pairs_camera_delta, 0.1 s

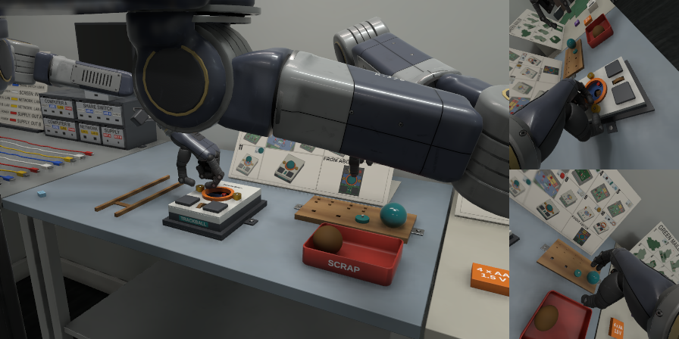R 193 -12 758, 0 95 32, 47 -28 84, 63, tips 15 8 124, 24 85 125, 7 86 126, -10 40 66, -21 40 59. L -120 42 917, -1 95 32, -96 -10 27, 12, tips 18 -28 106, 17 -66 108, 7 -44 74, -10 -41 65, -21 -39 59. Base. Camera 382, 0 -95 -32

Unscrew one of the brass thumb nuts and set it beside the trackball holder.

R: position x=+0 y=+0 z=+0 thumb thumb_x=+0 thumb_y=+0 thumb_z=+0 index index_x=+0 index_y=+0 index_z=+0 middle middle_x=+0 middle_y=+1 middle_z=+0 ring ring_x=+0 ring_y=+0 ring_z=+0 little little_x=+0 little_y=+0 little_z=-1 | L: position x=+1 y=+0 z=-1 rotation rx=-0.5 ry=+19.1 rz=+5.8 grip=-1 thumb thumb_x=+0 thumb_y=+0 thumb_z=+0 index index_x=+0 index_y=+0 index_z=+0 middle middle_x=+0 middle_y=+0 middle_z=+0 ring ring_x=+0 ring_y=+1 ring_z=+1 little little_x=+1 little_y=+0 little_z=-1 | base forward=+0 left=+0 turn_left=+0.0
